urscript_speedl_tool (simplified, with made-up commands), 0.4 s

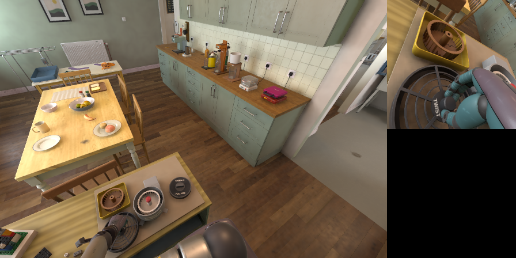R -389 927 270, 0 100 0, -16 0 99, 20, tips 15 29 124, 24 64 125, 6 63 125, -10 40 63, -21 40 56. Base. Camera 1765, 0 65 76, 100 0 0

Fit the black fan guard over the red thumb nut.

speedl(in_tool([0.001, 0.000, -0.077, 0.00, 0.00, -0.07]), a=5)
rq_move(241)
set_thumb([0.000, 0.004, -0.003])
set_index([-0.001, -0.005, -0.002])
set_middle([0.000, -0.002, -0.003])
set_ring([0.000, 0.000, -0.006])
set_little([0.000, 0.003, -0.005])
set_base([0.000, 0.000, 0.000])
